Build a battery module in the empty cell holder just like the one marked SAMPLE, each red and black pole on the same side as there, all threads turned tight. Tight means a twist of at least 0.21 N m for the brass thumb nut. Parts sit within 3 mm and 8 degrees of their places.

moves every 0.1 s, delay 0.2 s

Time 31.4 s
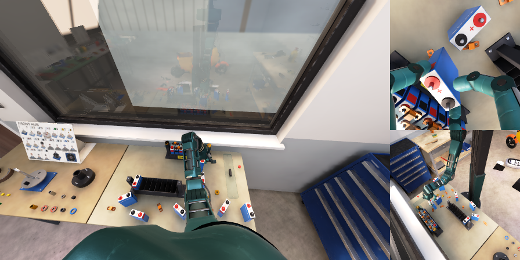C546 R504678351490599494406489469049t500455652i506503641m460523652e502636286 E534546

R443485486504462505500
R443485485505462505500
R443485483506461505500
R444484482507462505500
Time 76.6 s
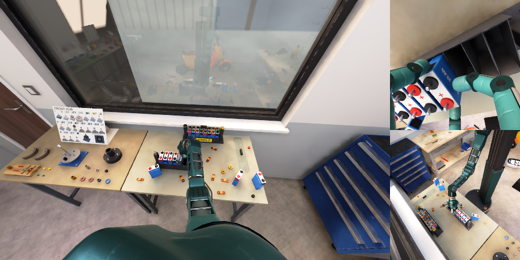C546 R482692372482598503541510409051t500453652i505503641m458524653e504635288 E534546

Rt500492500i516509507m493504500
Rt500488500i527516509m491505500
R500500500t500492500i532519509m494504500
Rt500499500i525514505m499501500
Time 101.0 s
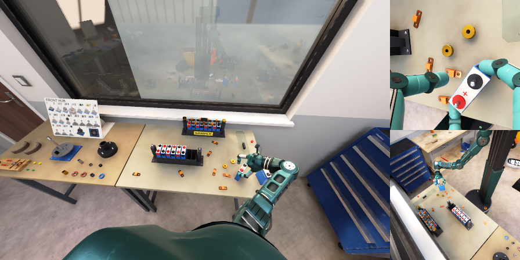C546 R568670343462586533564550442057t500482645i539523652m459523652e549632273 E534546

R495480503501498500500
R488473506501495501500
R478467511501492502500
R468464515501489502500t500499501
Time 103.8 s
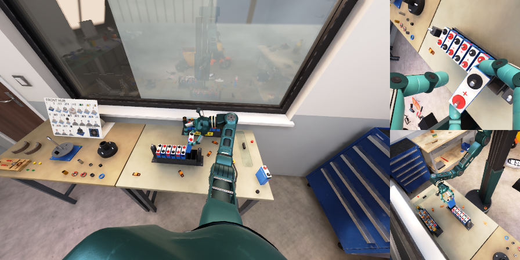C546 R493635370433574507574567492057t500481646i539523652m459523652e526619303 E534546

hold
hold
Rt500499501
hold
hold
hold
hold
Rt500501499
hold
hold
hold
hold
Rt500499501
hold
hold
hold
hold
Rt500501499
hold
hold
hold
hold
Rt500499501
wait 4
Rt500501499
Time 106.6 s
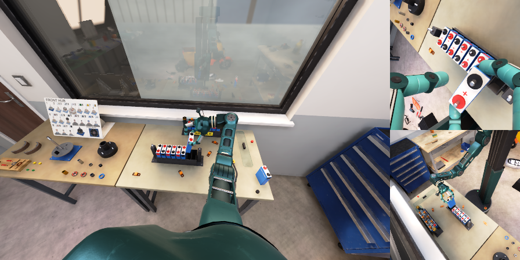C546 R493635370433574507574567492056t500482645i539523652m459523652e526619303 E534546

hold
hold
hold
hold
Rt500499501
hold
hold
hold
hold
Rt500501499
hold
hold
hold
hold
Rt500499501
hold
hold
hold
hold
Rt500501499
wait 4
R500503500t500499501
R500509500
R499515499
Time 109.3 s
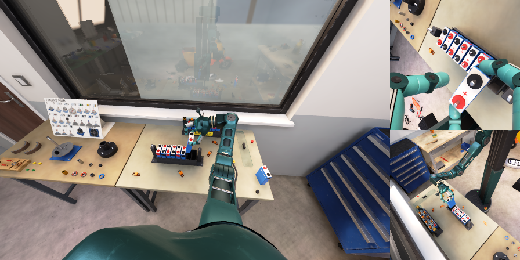C546 R493635370433574507574567492056t500482645i539523652m459523652e526619303 E534546

R499519499
R499522500
R499523500t500501499
R499517499
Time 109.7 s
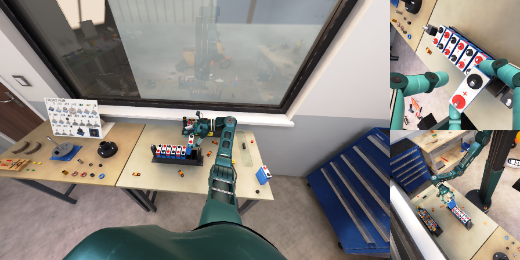C546 R493642370433574507574567492057t500481646i539523652m459523652e525620302 E534546

R500510499
R501506500
R501505500
R503502499t500499501
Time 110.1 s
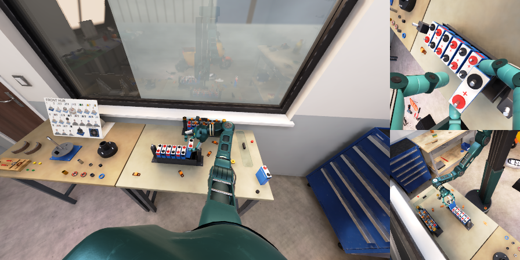C546 R492650370433574507574567492056t500482645i539523652m459523652e525621302 E534546

R504500499
R505500499
R503502499500500499500
R497504500499500495500
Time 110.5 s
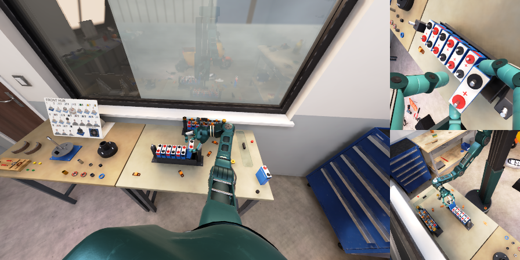C546 R493652370433574507574567492057t500482645i539523652m459523652e525621302 E534546

R489507501499500490500t500501499
R484510501499500486500
R483514501499500486500
R490517500499500491500
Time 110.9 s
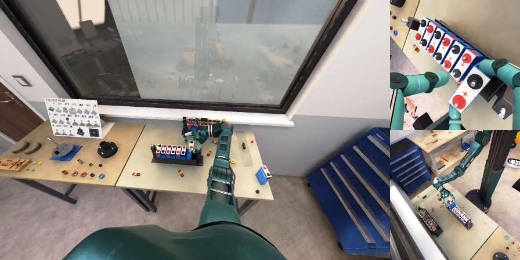C546 R492654371439579506578561491057t500482645i539523652m459523652e523621302 E534546

R497519500
R501518500t500499501
R501516500
R501512500
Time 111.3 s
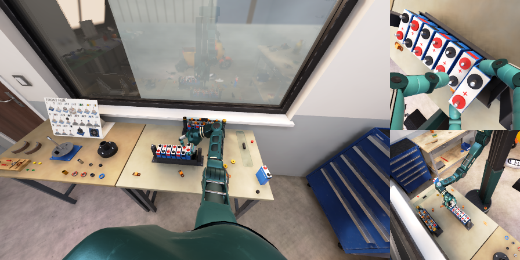C546 R488662371450587505586550490056t500482645i539523652m459523652e519622302 E534546

R500508499
R500503499
Rt500501499
R501499500
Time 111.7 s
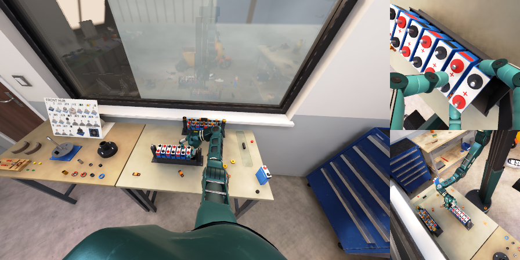C546 R488668371450586505586550490057t500481646i539523652m459523652e519622302 E534546

hold
hold
hold
Rt500499501
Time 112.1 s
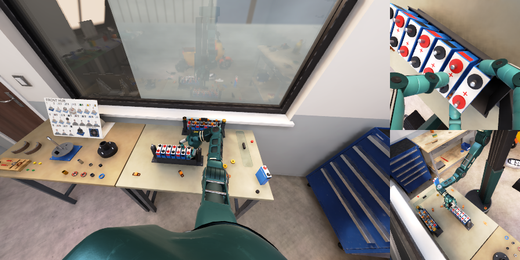C546 R488669371450586505586550490056t500482645i539523652m459523652e519622302 E534546

hold
hold
hold
hold
Rt500501499
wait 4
Rt500499501
hold
hold
hold
Ri465480486m536479486
Rt500492502i474485491m527484491
Rt500477506i492495498m509495498
Rt500468506i505503500m496502500
Rt500474504i507504500m495503500
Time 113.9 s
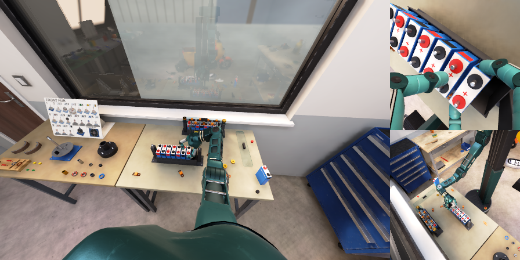C546 R488669371450586505586550490058t500480646i539523652m459523652e519622302 E534546

Ri507504500m495503500
Rm496502500
R500500500i501501500m499501500
hold
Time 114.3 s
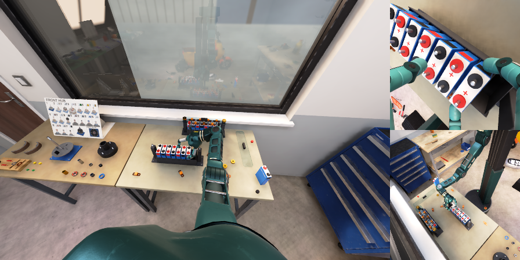C546 R488669371450586505586550490085t500449652i544525652m456526652e519622302 E534546

hold
R500496500
R501490500
R504484499499501500500
R509480498497502499500
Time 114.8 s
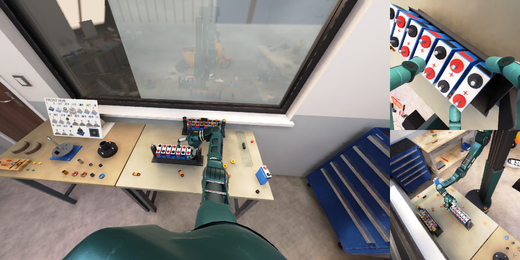C546 R488668371450587505586550490090t500447652i547527652m453527652e519622302 E534546

R520481496494505497500
R533484494491508496500t500498500i501501500m499501500
R545490491487512495500
R554496488485516494500
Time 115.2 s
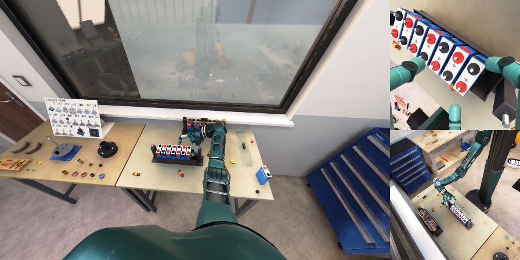C546 R493660370452588503587548485090t500447652i547527652m454527652e521622302 E534546

R558498487484518494500
R557499485484519494500
R557499484485521494500
R557500484485522494500
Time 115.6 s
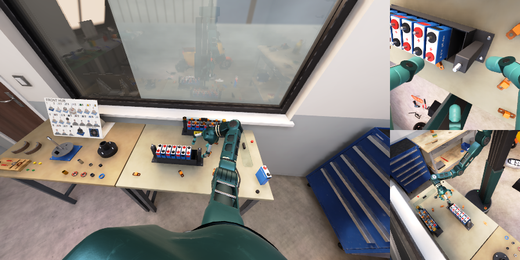C546 R515658365458591494583535456093t500445652i548527652m453527652e530621300 E534546

R557501483485524494500
R557502482486525494500
R557502481488527495500
R557502480489528495500
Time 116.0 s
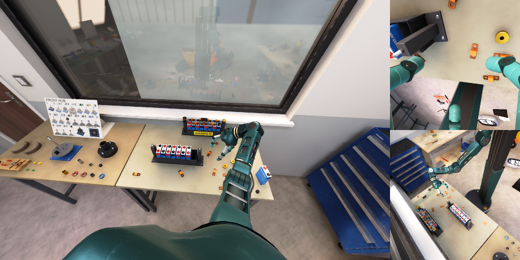C546 R540658357462591486564515424093t500445652i548527652m453527652e540620296 E534546

R556503478489529495500
R555503478490529494500
R556503478492530494500
R555503478493530494500
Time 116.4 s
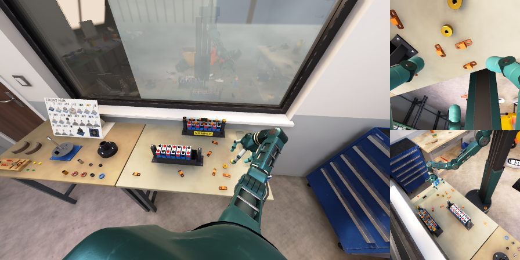C546 R565659347461591485526496404093t500445652i548527652m453527652e550619290 E534546

R549503479494527494500
R541502481496523495500
R529502487498517496500
R517501492499510497500
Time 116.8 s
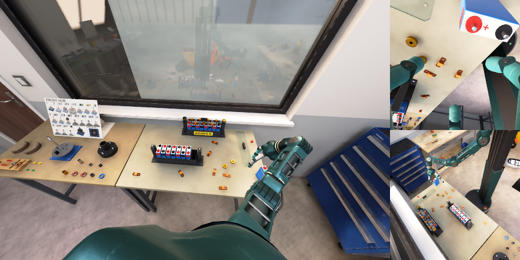C546 R589660337463593492481484403093t500445652i548527652m453527652e557618283 E534546

R507500496499504498500
R502500499
R500500501500500500500
hold
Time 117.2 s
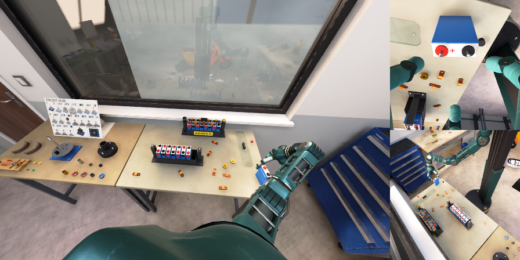C546 R598660333466594496464483408093t500445652i548527652m453527652e560618280 E534546

R500501500
R500503500
R499506500
R499511500
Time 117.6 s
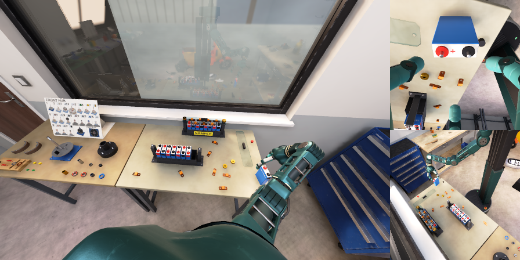C546 R598661333466594496464483408093t500445652i548527652m453527652e560618280 E534546

R499515500
R500517500
R500516500
R500512500
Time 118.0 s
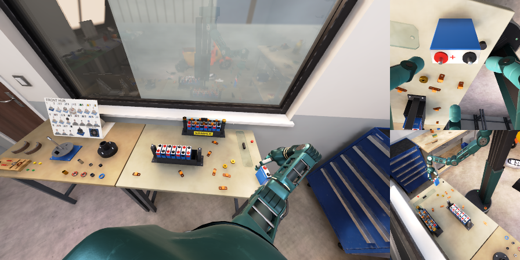C546 R597665333465594496464483408093t500445652i548527652m453527652e559619280 E534546

R500507500
R500503500
hold
hold
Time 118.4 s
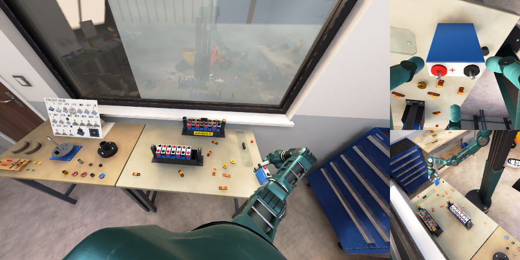C546 R597670333465594496464483408093t500445652i548527652m453527652e559620279 E534546

Rt500503500i497498500m503498500
Rt500509500i493496500m508496500
Rt500512500i489494500m511494500
Rt500512500i490494500m510494500
Rt500499500i501500500m510494500
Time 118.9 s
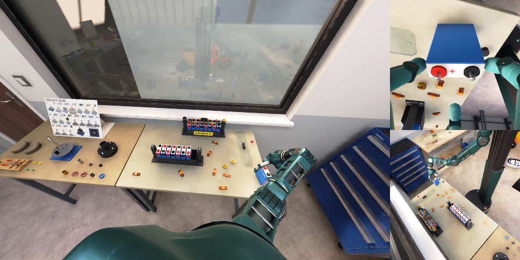C546 R597671333466594496464483408083t500451652i544525652m457525652e559620279 E534546

Rt500505499i493496499m505497499
Rt500517496i478487494m517490494
Rt500529492i465480487m527484487
Rt500531491i463479485m527484487
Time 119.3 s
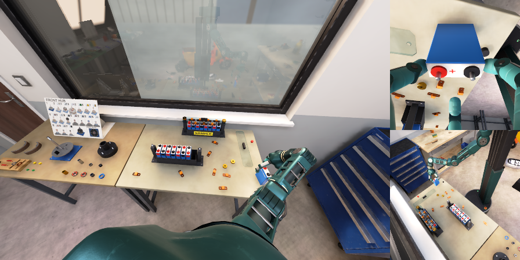C546 R597671333466594496464483408072t500453652i542524652m467519652e559620279 E534546

Rt500534490i461477484m519489491
Rt500533490m506496499
Rm500500502
hold
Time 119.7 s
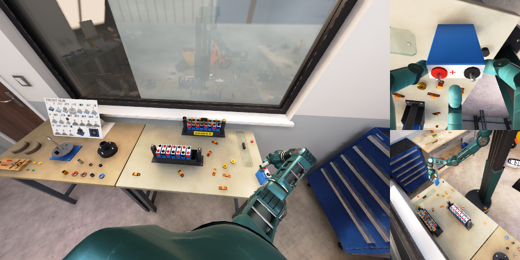C546 R597671333466594496464483408048t500455652i541524652m496503639e559620279 E534546

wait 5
R500494499
R500489500500500499500
R497484503500495497500
R493482507500487495500
